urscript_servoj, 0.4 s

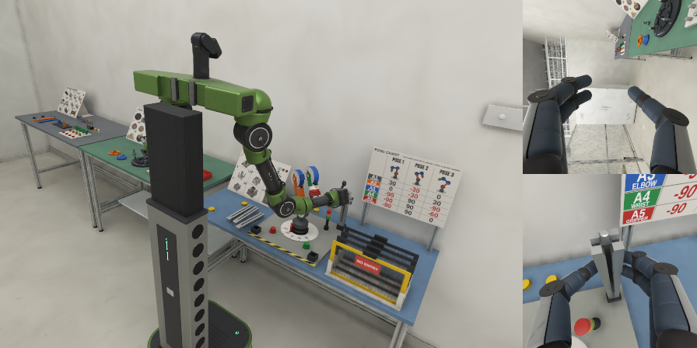R joints 27 20 72 64 -65 32, 735 -414 997, 86 -14 -49, -14 -99 2, 23, tips 0 -21 144, 12 18 146, -12 20 146. L joints 77 -17 140 0 -77 0, 181 660 1176, 22 97 -7, -2 -7 -100, 49, tips 0 34 146, 12 -33 146, -12 -32 146. Torso joints 734. Base. Camera -854 -928 1842, 75 52 -41, 59 -80 6
servoj([0.4758, 0.3462, 1.2540, 1.1175, -1.1416, 0.5542]) # right
rq_move(209) # right
set_thumb([0.000, -0.021, 0.144]) # right
set_index([0.012, 0.018, 0.146]) # right
set_middle([-0.012, 0.020, 0.146]) # right
servoj([1.3523, -0.2999, 2.4506, 0.0027, -1.3502, -0.0036]) # left
rq_move(155) # left
set_thumb([0.000, 0.034, 0.146]) # left
set_index([0.012, -0.033, 0.146]) # left
set_middle([-0.012, -0.032, 0.146]) # left
set_torso([0.734])
set_base([0.000, 0.000, 0.0000])

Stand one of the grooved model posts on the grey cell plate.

servoj([0.4766, 0.3482, 1.2399, 1.1223, -1.1381, 0.5420]) # right
rq_move(240) # right
set_thumb([0.000, 0.009, 0.131]) # right
set_index([0.012, -0.006, 0.136]) # right
set_middle([-0.012, -0.010, 0.130]) # right
set_thumb([0.000, 0.034, 0.145]) # left
set_middle([-0.012, -0.033, 0.146]) # left
set_base([0.000, 0.000, -0.0001])
